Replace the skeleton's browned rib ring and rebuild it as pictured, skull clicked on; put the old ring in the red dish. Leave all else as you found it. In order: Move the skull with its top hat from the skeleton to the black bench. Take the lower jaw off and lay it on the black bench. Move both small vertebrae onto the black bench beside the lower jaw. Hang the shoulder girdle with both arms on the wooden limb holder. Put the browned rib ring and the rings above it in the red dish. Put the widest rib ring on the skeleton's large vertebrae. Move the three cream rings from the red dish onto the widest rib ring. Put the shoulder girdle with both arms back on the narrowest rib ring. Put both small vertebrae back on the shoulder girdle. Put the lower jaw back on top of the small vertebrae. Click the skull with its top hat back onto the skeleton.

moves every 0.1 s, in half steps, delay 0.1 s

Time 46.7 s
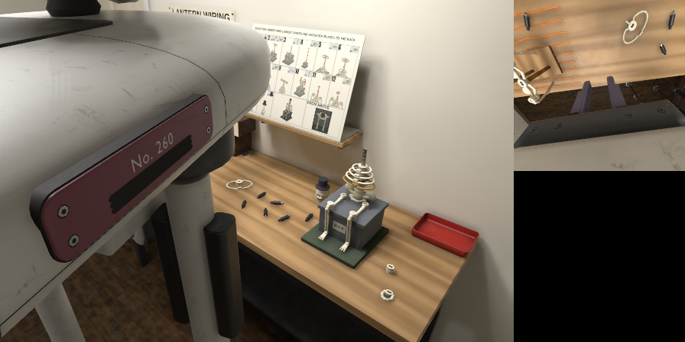C529 R447629527500600500578500438028e410571444

hold
hold
R511498493500500500540
R527494486500498500540
R550490473501496498540
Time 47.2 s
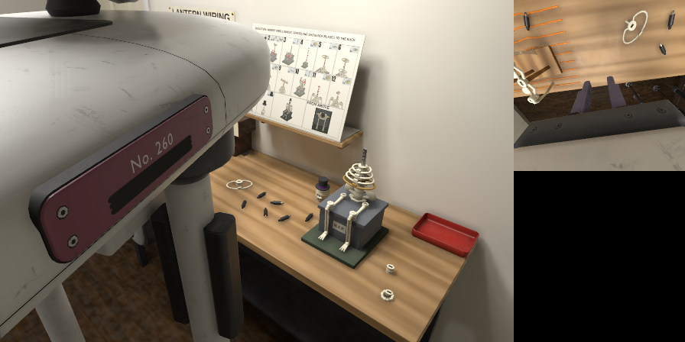C529 R448629527500600500578500438028e410571444

R569488463503492500536
R583486454504484498500
R594484450505476497500
R596482449508468496500
R596482449511464496500
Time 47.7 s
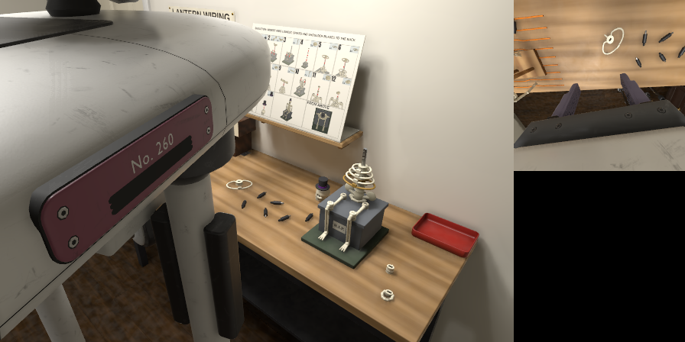C529 R467626516501600503585501447073e410566442

R594482450513460497500
R594482450513460497500
R596482449513460497500e533492516
R594484450511458499500e540504524
R594484450511458499500e550510530
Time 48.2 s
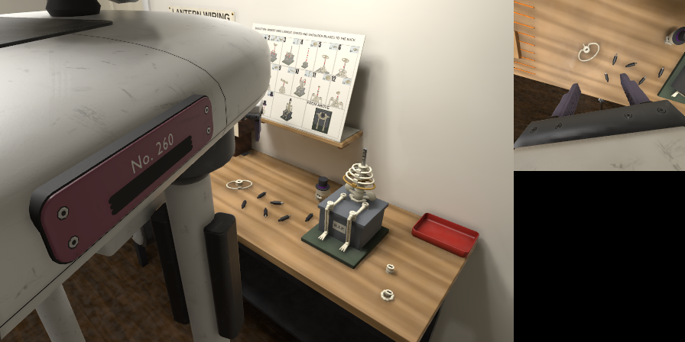C529 R494620501499599517599503484073e419560445

R593482452512460502500e564494529
R593482449512460502500e577498532
R591482448512458504500e586500531
R591484448512458504500e598492525
R591482448511458506500
